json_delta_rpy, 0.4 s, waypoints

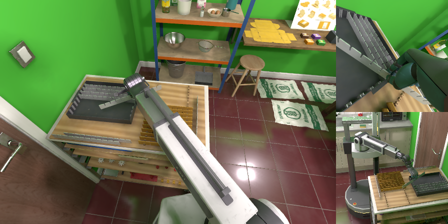R 592 496 1002, 6 3 -100, 83 56 7, 0, tips 15 41 122, 24 54 121, 7 54 122, -8 29 64, -17 31 57. Base. Head 10 53. Camera 26 186 1669, 59 11 -80, 18 -98 0

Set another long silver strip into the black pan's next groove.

{"arm": {"position": {"x": -13.4, "y": 164.5, "z": -5.2}, "rotation": {"roll": -1.3, "pitch": 1.3, "yaw": -24.3}, "thumb": {"thumb_x": 2.0, "thumb_y": 14.2, "thumb_z": -5.7}, "index": {"index_x": -1.3, "index_y": -5.7, "index_z": -1.7}, "middle": {"middle_x": -1.3, "middle_y": -6.5, "middle_z": -3.4}, "ring": {"ring_x": -0.6, "ring_y": 0.2, "ring_z": -1.6}, "little": {"little_x": 1.0, "little_y": 0.1, "little_z": 0.7}}, "base": {"forward": 0.0, "left": -0.2, "turn_left": 0.0}}
